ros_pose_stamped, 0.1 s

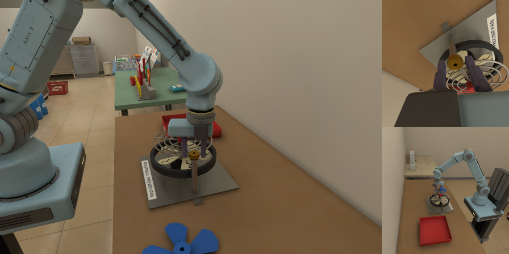R 525 -173 140, 1 1 -100, -94 35 0, 35. Base. Camera 356 -621 429, 28 87 -41, 95 -31 -2
pose: {position: {x: 0.5247, y: -0.1731, z: 0.1400}, orientation: {x: -0.569, y: 0.822, z: 0.001, w: 0.004}}
gripper: {position: 0.0351}
base: {forward: 0.0000, left: 0.0000, turn_left: 0.000}

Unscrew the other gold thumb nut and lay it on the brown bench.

pose: {position: {x: 0.5191, y: -0.1796, z: 0.1400}, orientation: {x: -0.345, y: 0.939, z: 0.000, w: 0.004}}
base: {forward: 0.0000, left: -0.0001, turn_left: 0.000}
